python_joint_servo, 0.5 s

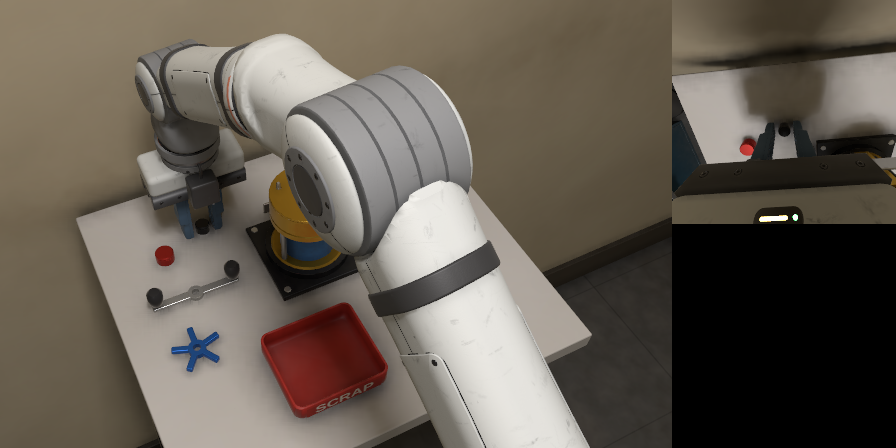R joints -7 49 75 0 56 7, 711 76 14, 0 0 -100, 0 -100 0, 26. Torso joints 368. Camera 92 220 763, 56 -30 -77, -44 -90 3
arm.servo_j([-0.118, 0.855, 1.307, -0.005, 0.977, 0.117])
arm.gripper.move(0.026)
torso.move(0.368)

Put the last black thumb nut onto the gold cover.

arm.gripper.move(0.000)
